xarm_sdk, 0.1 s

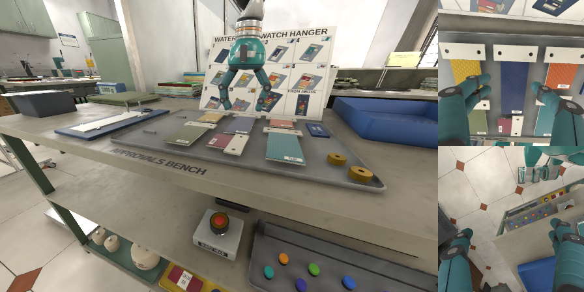R 287 -241 256, 0 -1 -100, 0 100 -1, 126, tips 0 -75 146, 12 74 147, -12 74 147. L 511 287 57, 0 0 -100, 37 -93 0, 68, tips 0 43 145, 12 -42 146, -12 -42 146. Base. Camera 161 61 139, 66 60 -45, 67 -74 0
right.set_servo_cartesian([286.7, -240.7, 256.0, -179.4, -0.3, 179.9])
right.set_gripper_position(850)
right.move_thumb(0.0, -74.9, 145.6)
right.move_index(11.5, 73.7, 146.7)
right.move_middle(-11.5, 73.7, 146.7)
left.set_servo_cartesian([510.9, 286.6, 57.4, -180.0, 0.3, 22.0])
left.set_gripper_position(457)
left.move_thumb(0.0, 43.1, 145.4)
left.move_index(11.5, -41.9, 146.5)
left.move_middle(-11.5, -41.7, 146.4)
base.move(0.0, 0.0, 0.0)

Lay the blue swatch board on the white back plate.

right.set_servo_cartesian([286.3, -240.3, 256.3, -179.5, -0.3, 179.9])
right.move_index(11.5, 73.6, 146.8)
left.set_servo_cartesian([514.7, 281.6, 55.2, -180.2, 0.2, 22.3])
left.set_gripper_position(458)
left.move_thumb(0.0, 42.9, 145.4)
left.move_index(11.5, -42.2, 146.5)
left.move_middle(-11.5, -41.6, 146.3)
